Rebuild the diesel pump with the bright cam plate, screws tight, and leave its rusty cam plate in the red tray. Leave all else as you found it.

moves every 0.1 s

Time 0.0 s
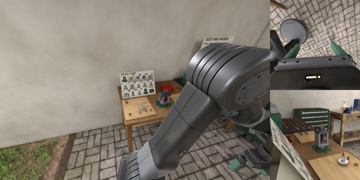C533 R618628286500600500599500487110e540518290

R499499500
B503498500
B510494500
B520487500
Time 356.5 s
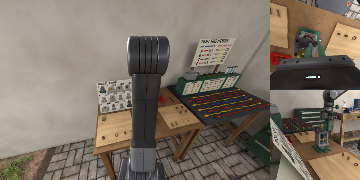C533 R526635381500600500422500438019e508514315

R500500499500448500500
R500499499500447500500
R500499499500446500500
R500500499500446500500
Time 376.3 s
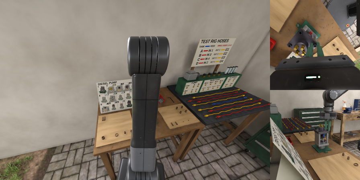C534 R525641378500600500448500415012e508520312

R499500499500554500500
R499500499500550500515
R499500499500531500507
hold
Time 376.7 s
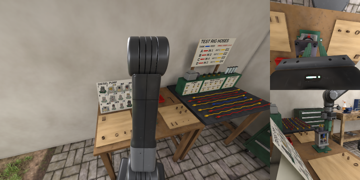C533 R526636381500600500409500458026e508514315

hold
hold
hold
R500499500500496500500
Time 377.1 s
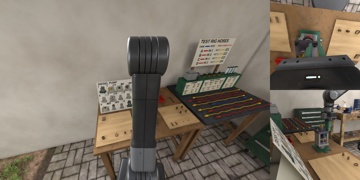C533 R526636381500600500409500458019e508514315

R500499500500477500500
R500500499500457500500
R500500499500448500500
R500499499500446500500
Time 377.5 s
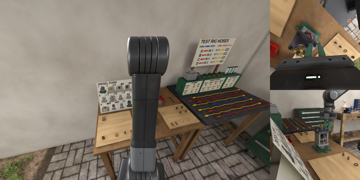C533 R526636381500600500453500411019e508514315

R500499499500446500500
R500500499500446501500
R500500500500446501500
R500500500500447500500
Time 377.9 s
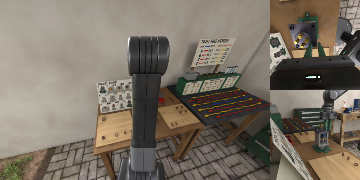C533 R526636381500600500534500406019e508514315

R500499499500447500500
R500499499500446500500
R500500499500446500500
R500500499500446500500
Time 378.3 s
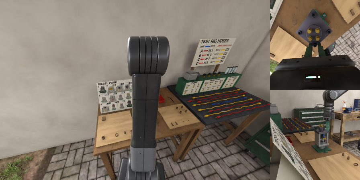C533 R526636381500600500592500462019e508514315

R500500500500446500500
R500499500501446500500
R500499499501447500500
R500499499500447500500
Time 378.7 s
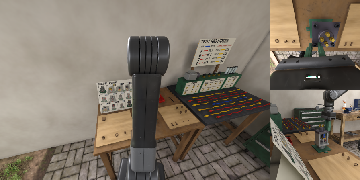C533 R526635381500600500591500542019e508514315

R500500499500446499500
R500500499500446499500
R500500499500446500500
R500500500500446500500
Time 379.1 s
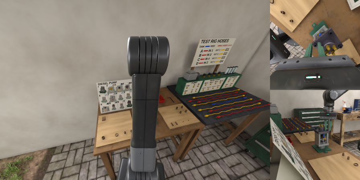C533 R526636381500600500530500595019e508514315

R500499500500446500500
R500499499500446500500
R500500499500447500500
R500500499500447500500
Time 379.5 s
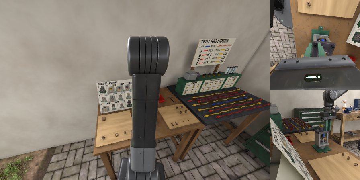C533 R526636381500600500450500587019e508514315

R500499500500446500500
R500499500501450500500
R500500499501469500500
hold
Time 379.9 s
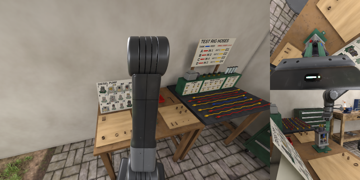C533 R526636381500600500410500544019e508514315

R500500499500499500500
hold
R500499500500500500481
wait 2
R500500499
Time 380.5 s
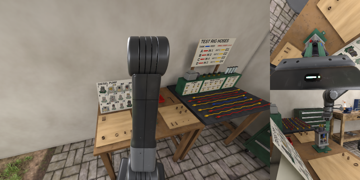C533 R526635381500600500410500544013e508514315

hold
hold
R500500499500504500500
R500500499500523500500
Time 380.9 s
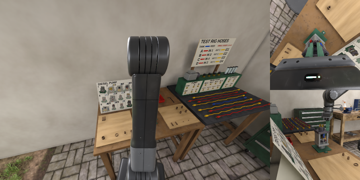C533 R526635381500600500414500551012e508514315

R500500499500544500500
R500500499500552500500
R500500499500553500500
R500500499500554501500
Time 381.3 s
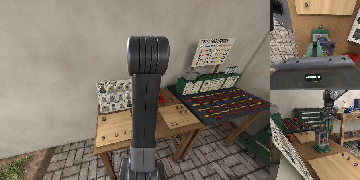C533 R526636381500600500475500597012e508514315

R500500499500554501500
R500500499500554500500
R500500498500554500500
R500500498500554500500
